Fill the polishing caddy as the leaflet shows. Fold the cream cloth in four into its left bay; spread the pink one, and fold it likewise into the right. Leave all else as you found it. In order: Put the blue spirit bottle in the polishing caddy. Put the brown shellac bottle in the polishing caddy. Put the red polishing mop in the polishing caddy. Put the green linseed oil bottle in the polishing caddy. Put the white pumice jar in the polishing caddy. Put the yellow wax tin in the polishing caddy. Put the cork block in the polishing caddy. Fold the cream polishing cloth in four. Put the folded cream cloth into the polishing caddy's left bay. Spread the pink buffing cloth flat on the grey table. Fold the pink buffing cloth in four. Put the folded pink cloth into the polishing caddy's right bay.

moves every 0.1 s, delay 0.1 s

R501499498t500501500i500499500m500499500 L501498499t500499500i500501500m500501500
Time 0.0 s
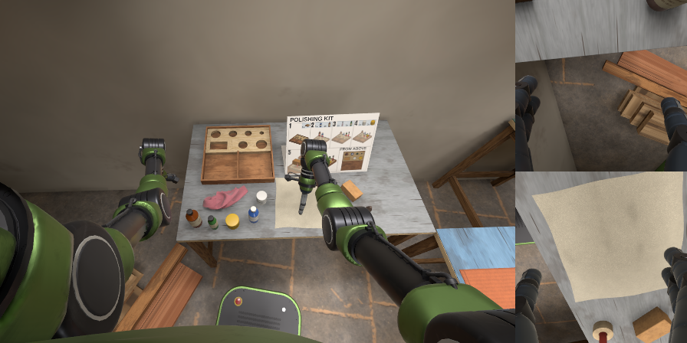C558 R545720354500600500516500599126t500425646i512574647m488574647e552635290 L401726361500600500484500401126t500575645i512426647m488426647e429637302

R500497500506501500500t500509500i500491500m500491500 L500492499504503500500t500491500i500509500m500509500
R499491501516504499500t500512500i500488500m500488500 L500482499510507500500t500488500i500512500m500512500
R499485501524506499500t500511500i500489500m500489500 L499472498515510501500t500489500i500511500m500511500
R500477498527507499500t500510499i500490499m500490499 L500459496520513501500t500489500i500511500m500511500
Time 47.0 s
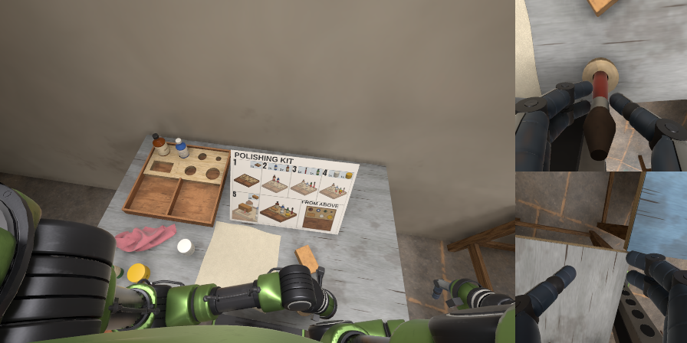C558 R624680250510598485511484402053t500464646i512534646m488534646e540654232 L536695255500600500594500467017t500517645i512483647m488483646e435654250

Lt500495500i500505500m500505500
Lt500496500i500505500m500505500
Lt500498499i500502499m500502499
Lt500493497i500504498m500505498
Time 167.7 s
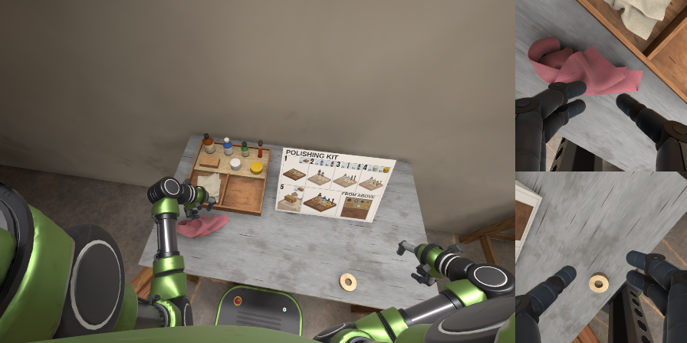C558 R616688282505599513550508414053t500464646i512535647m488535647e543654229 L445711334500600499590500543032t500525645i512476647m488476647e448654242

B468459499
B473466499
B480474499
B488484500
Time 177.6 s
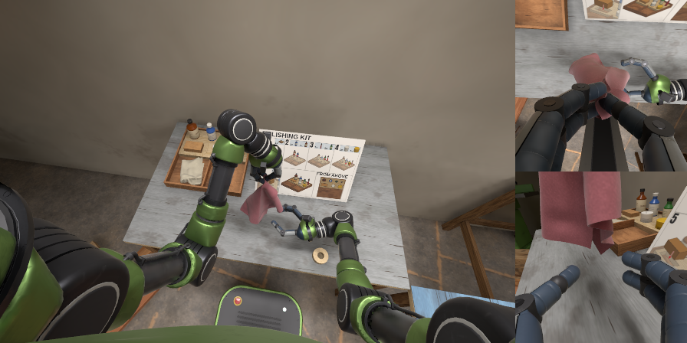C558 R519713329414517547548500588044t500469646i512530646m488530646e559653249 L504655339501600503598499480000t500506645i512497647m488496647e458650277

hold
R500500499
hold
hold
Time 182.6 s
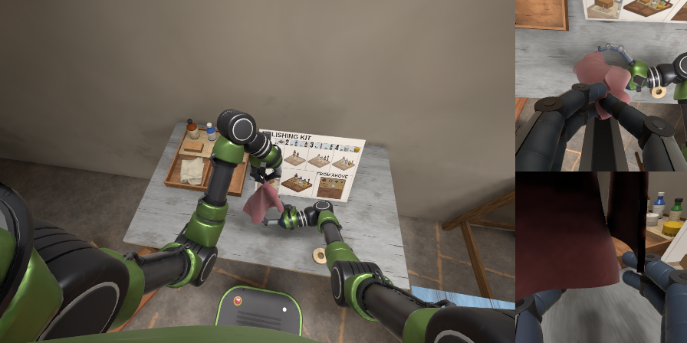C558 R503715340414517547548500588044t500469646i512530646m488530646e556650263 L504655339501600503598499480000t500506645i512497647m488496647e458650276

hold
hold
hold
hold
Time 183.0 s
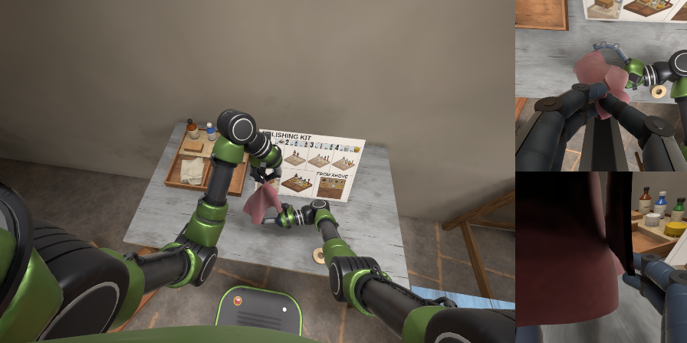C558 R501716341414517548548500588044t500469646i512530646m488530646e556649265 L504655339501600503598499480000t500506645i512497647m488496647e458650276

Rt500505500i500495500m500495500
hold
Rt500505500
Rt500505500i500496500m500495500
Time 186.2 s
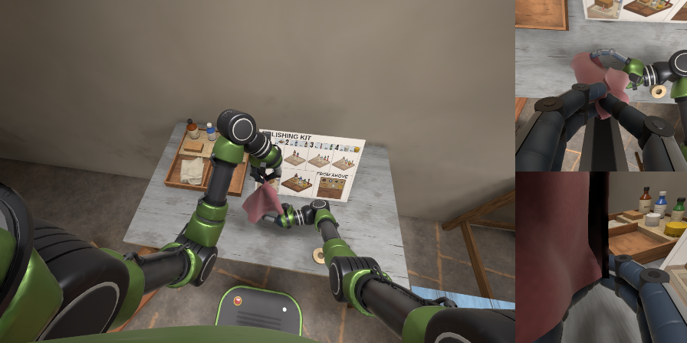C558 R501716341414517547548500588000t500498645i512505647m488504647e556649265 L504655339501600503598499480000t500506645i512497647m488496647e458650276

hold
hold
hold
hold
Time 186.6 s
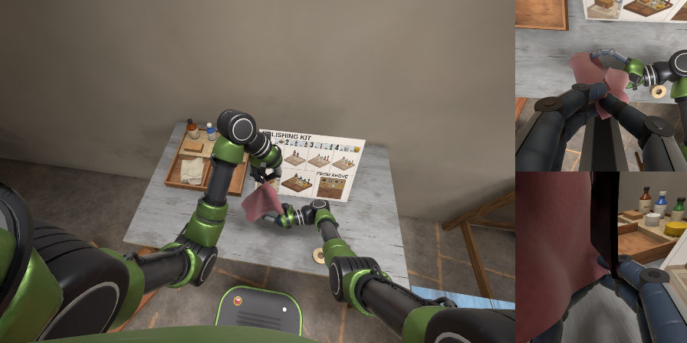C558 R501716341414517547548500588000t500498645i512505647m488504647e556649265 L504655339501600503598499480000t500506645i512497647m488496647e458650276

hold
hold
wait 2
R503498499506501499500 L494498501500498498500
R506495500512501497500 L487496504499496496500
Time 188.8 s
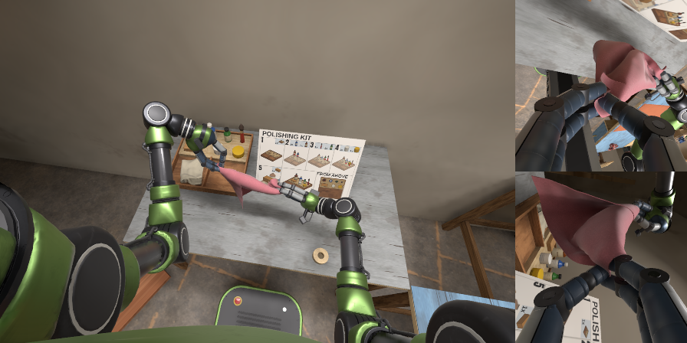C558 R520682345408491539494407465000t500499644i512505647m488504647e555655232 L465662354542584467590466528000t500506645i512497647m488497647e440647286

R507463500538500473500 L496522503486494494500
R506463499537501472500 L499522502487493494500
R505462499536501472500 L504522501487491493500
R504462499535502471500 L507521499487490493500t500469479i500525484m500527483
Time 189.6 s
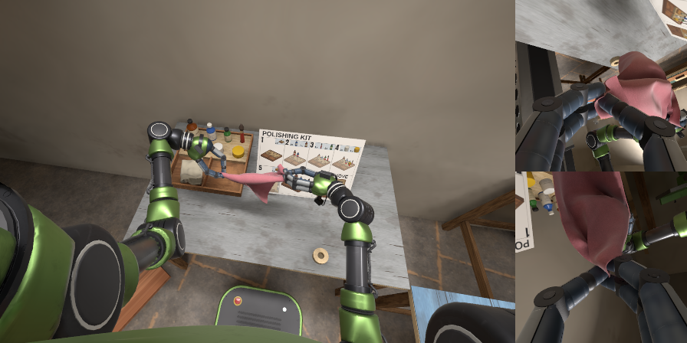C558 R523659345412519544452479415000t500499644i512505647m488504647e553654220 L467676355562563453577465554000t500506643i512495646m488496646e438647287

R500487498510502491500 L514511494492492495500t500524502i500478501m500476501
L518515491489488494500t500510500i500490500m500487500
R500498499 L526523486484484491500t500502500m500496500
Rt500530478 L533529482480479489500
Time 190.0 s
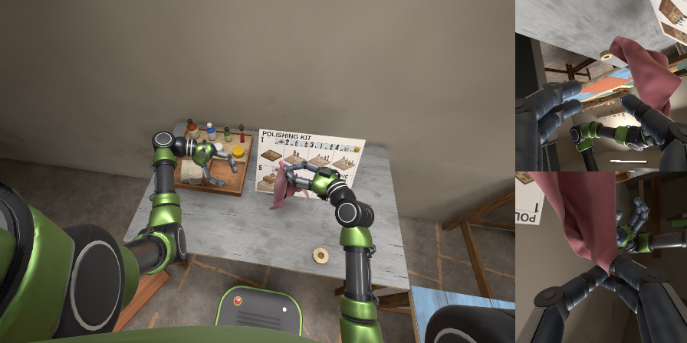C558 R524654345417525550448499414000t500500644i512505647m488504647e554653217 L472680353570554454569467565045t500532645i512470646m488470646e439649283

L538533478477477487500
L539534477476475486500i500501500
L539534477476475486500
L537532478477476487500
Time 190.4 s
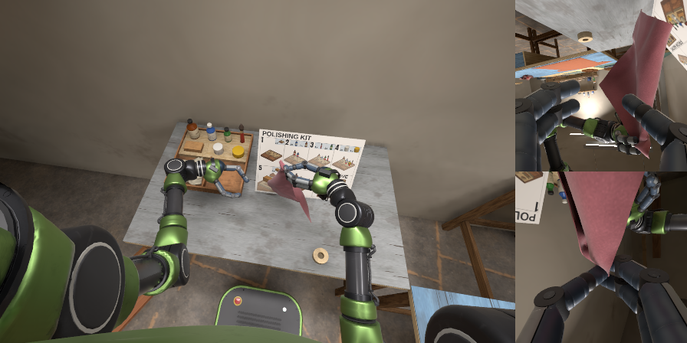C558 R524654345417525550448499414000t500500644i512505647m488504647e554653217 L485690347587531463544479587045t500531645i512469646m488470646e443653270

L530527482481481489500
L522520487486486492500
L512511493492491496500
hold
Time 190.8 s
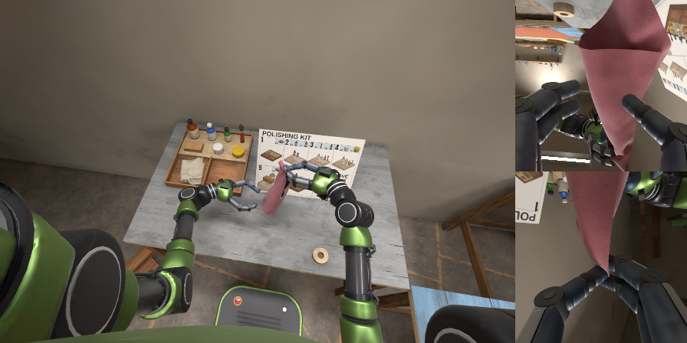C558 R524654346417525550448499414000t500500644i512505647m488504647e554653217 L496700342597511480520497598044t500531645i512470646m488470646e445654259

hold
hold
hold
hold
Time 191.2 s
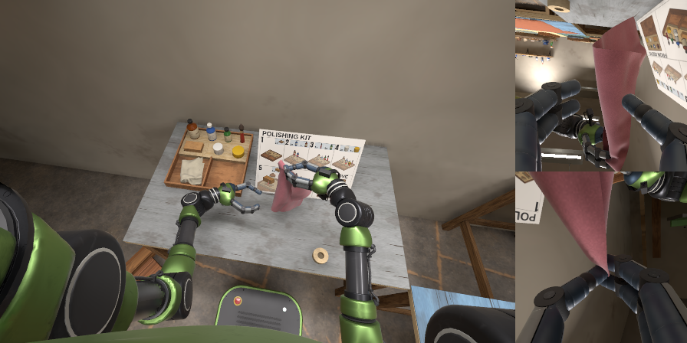C558 R524654346417525550448499414000t500500644i512505647m488504647e554653217 L498701341598509484516500599044t500531645i512470646m488470646e445655257

L501499498
hold
hold
hold
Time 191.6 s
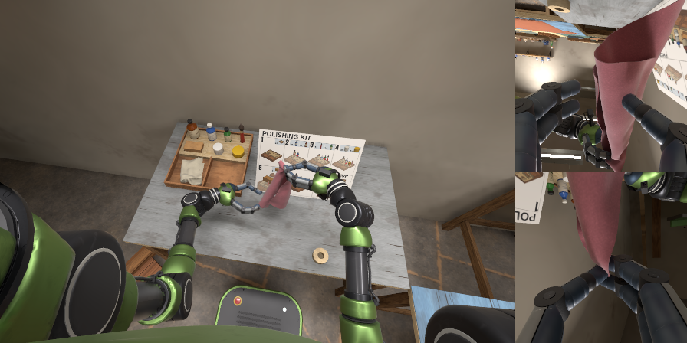C558 R524654346417525550448499414000t500500644i512505647m488504647e554653217 L498701341598510484516500599044t500531645i512470646m488470646e445655256

hold
hold
hold
hold
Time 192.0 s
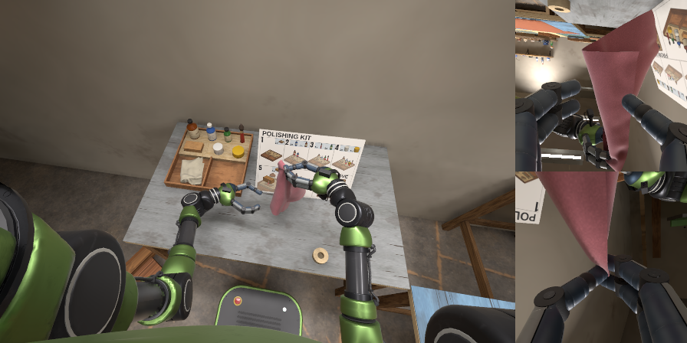C558 R524654346417525550448499414000t500500644i512505647m488504647e554653217 L498701341598510484516500599044t500531645i512470646m488470646e446655256

hold
hold
hold
hold
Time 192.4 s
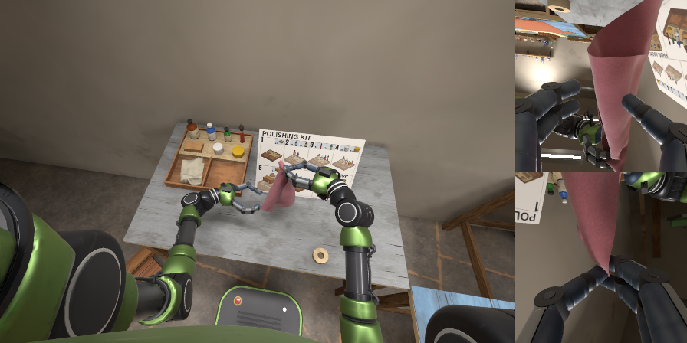C558 R524654346417525550448499414000t500500644i512505647m488504647e554653217 L498701341598510484516500599044t500531645i512470646m488470646e446655256

hold
hold
hold
hold
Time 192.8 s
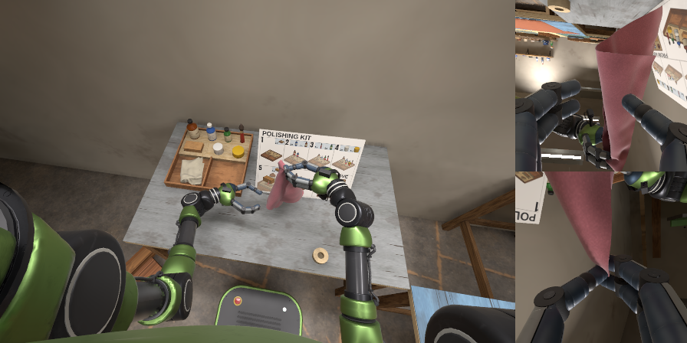C558 R524654346417525550448499414000t500500644i512505647m488504647e554653217 L498701341598510484516500599044t500531645i512470646m488470646e446655256

hold
hold
hold
hold
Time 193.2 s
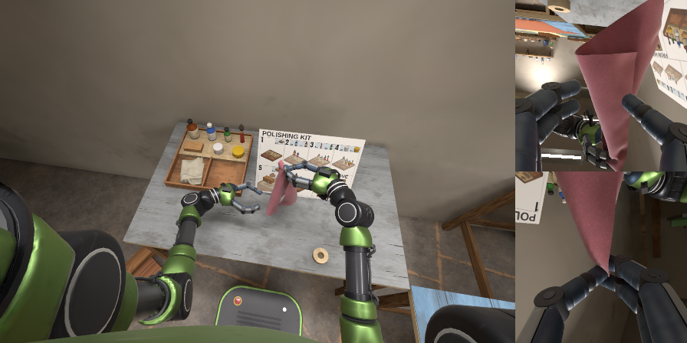C558 R524654346417525550448499414000t500500644i512505647m488504647e554653217 L498701341598510484516500599044t500531645i512470646m488470646e446655256

hold
hold
hold
hold
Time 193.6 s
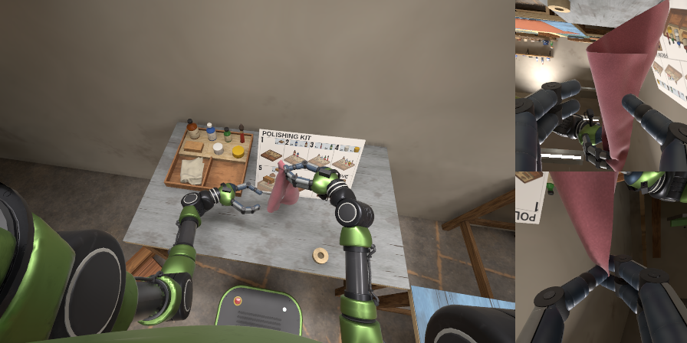C558 R524654346417525550448499414000t500500644i512505647m488504647e554653217 L498701341598510484516500599044t500531645i512470646m488470646e446655256

hold
hold
hold
hold
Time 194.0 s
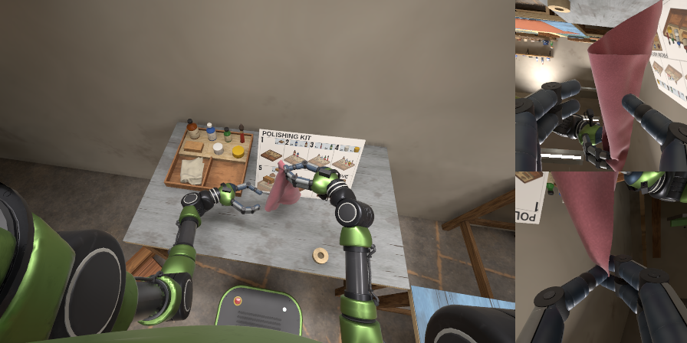C558 R524654346417525550448499414000t500500644i512505647m488504647e554653217 L498701341598510484516500599044t500531645i512470646m488470646e446655256

hold
hold
hold
hold
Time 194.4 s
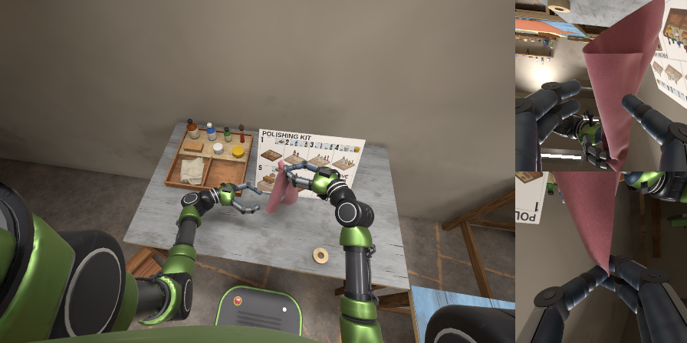C558 R524654346417525550448499414000t500500644i512505647m488504647e554653217 L498701341598510484516500599044t500531645i512470646m488470646e446655256

hold
hold
hold
hold
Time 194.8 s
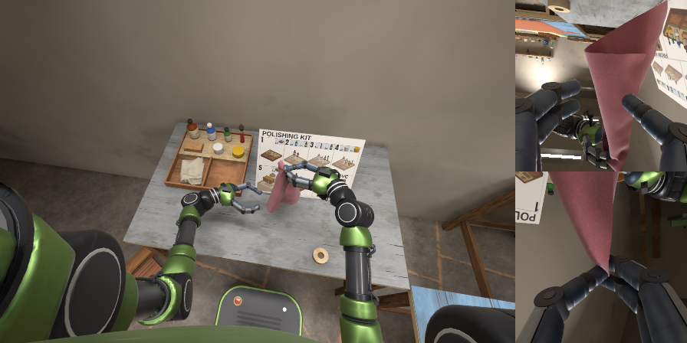C558 R524654346417525550448499414000t500500644i512505647m488504647e554653217 L498701341598510484516500599044t500531645i512470646m488470646e446655256

hold
hold
hold
hold
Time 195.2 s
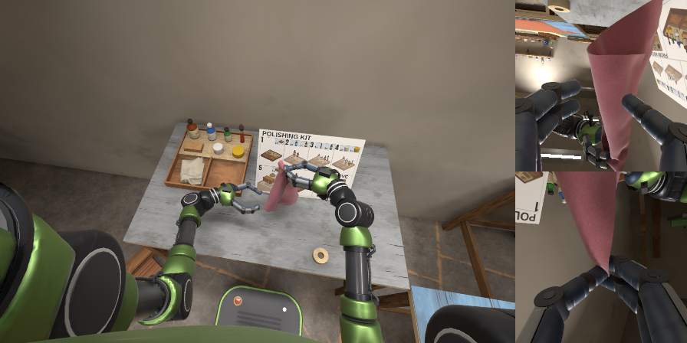C558 R524654346417525550448499414000t500500644i512505647m488504647e554653217 L498701341598510484516500599044t500531645i512470646m488470646e446655256

hold
hold
hold
hold
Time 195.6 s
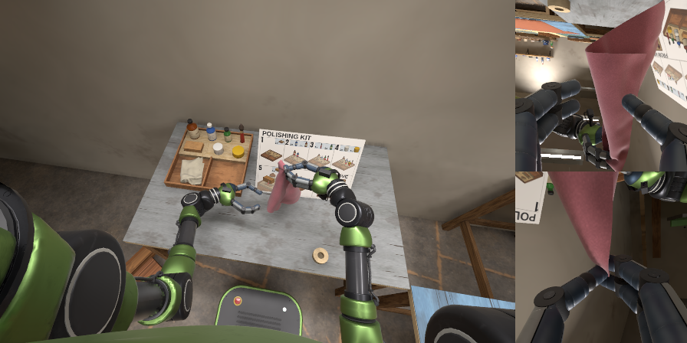C558 R524654346417525550448499414000t500500644i512505647m488504647e554653217 L498701341598510484516500599044t500531645i512470646m488470646e446655256

hold
hold
hold
hold
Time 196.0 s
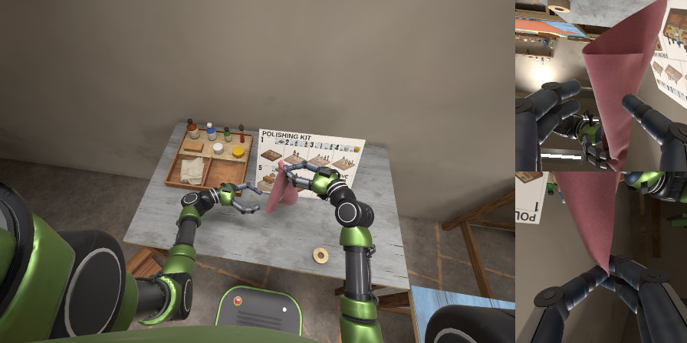C558 R524654346417525550448499414000t500500644i512505647m488504647e554653217 L498701341598510484516500599044t500531645i512470646m488470646e446655256

hold
hold
hold
hold
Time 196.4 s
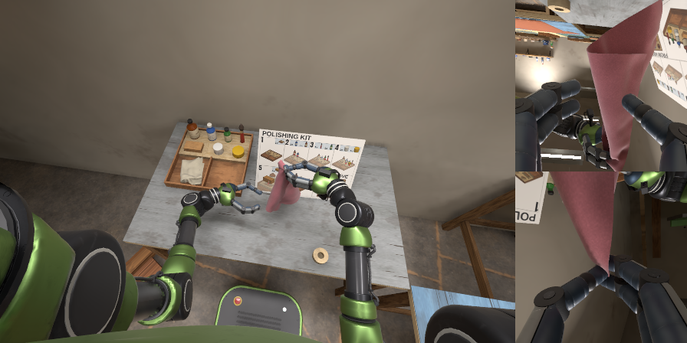C558 R524654346417525550448499414000t500500644i512505647m488504647e554653217 L498701341598510484516500599044t500531645i512470646m488470646e446655256

hold
hold
hold
hold
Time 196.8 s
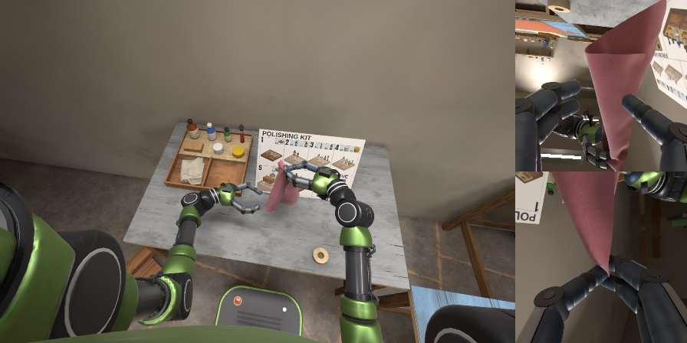C558 R524654346417525550448499414000t500500644i512505647m488504647e554653217 L498701341598510484516500599044t500531645i512470646m488470646e446655256

hold
hold
hold
hold
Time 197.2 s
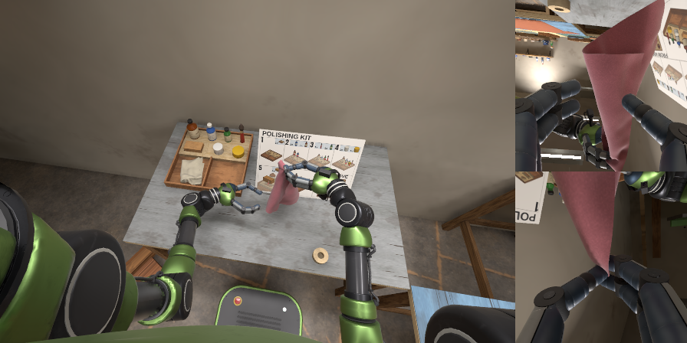C558 R524654346417525550448499414000t500500644i512505647m488504647e554653217 L498701341598510484516500599044t500531645i512470646m488470646e446655256

hold
hold
hold
hold
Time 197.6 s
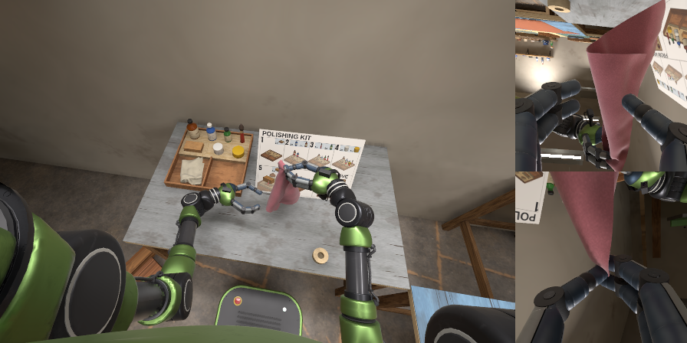C558 R524654346417525550448499414000t500500644i512505647m488504647e554653217 L498701341598510484516500599044t500531645i512470646m488470646e446655256

hold
hold
hold
hold
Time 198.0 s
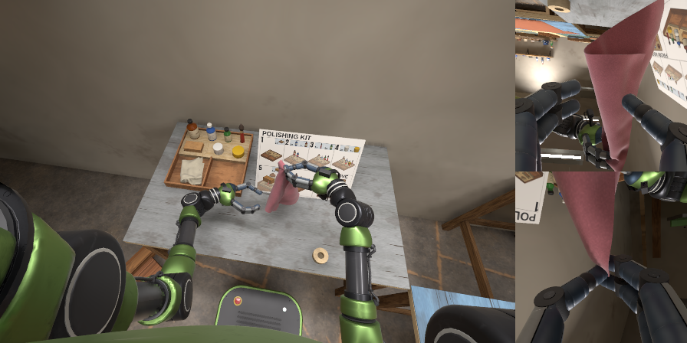C558 R524654346417525550448499414000t500500644i512505647m488504647e554653217 L498701341598510484516500599044t500531645i512470646m488470646e446655256

hold
hold
hold
hold
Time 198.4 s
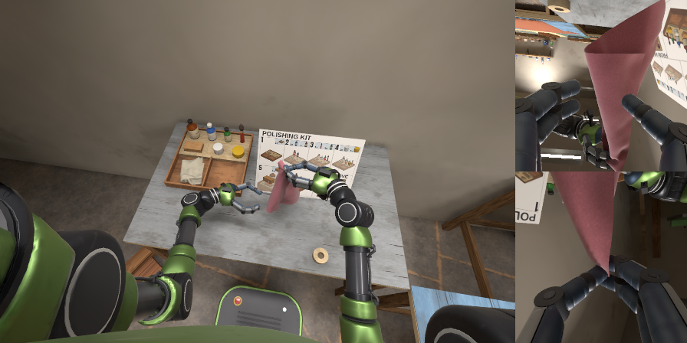C558 R524654346417525550448499414000t500500644i512505647m488504647e554653217 L498701341598510484516500599044t500531645i512470646m488470646e446655256

hold
hold
hold
hold
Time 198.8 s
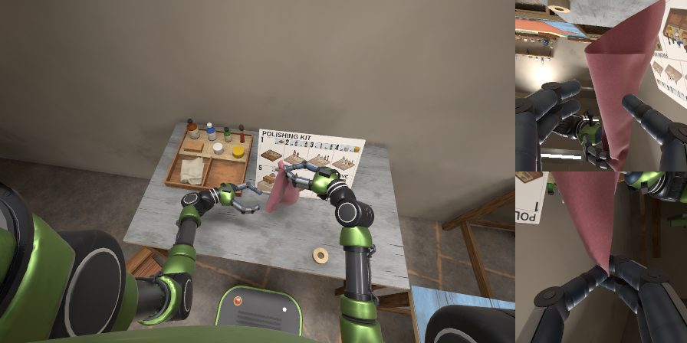C558 R524654346417525550448499414000t500500644i512505647m488504647e554653217 L498701341598510484516500599044t500531645i512470646m488470646e446655256

hold
L496499502502506501500t500499500i500501500m500501500
R499499499 L491498505503512504500t500494499i500504500m500504500
R494500498500495500500 L484497510505521508500t500497500i500502500m500502500
R489500498500489500500 L479496513507528511500t500500501i500500501m500500501
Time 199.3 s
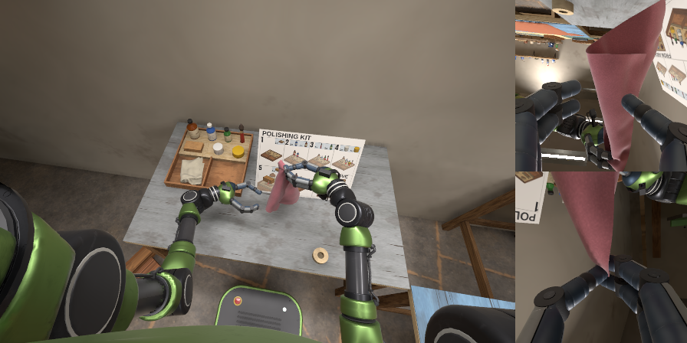C558 R523654346417525550448499414000t500500644i512505647m488504647e554653218 L497701342597511478522499598042t500530645i512471646m488471646e445654261

R484500497500483500500 L475495516508533512500i500498500m500499500
R481500496501480500500 L474495516508535513500t500502500m500499500
R479499495501479500500 L474495515508534513500
R478499494501479500500 L477495513508531512500
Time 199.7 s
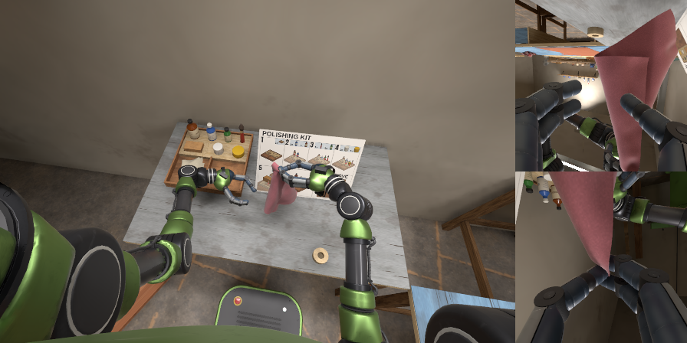C558 R518655344409524532466499406000t500500644i512505647m488504647e554654225 L488700346577529444560496580042t500530646i512471646m488471647e442647288

R478499494500478500500 L482495509506525510500
R478498494500478500500 L488496506505518507500
R478498495500478500500 L493497503503510504500
R479499495500479500500
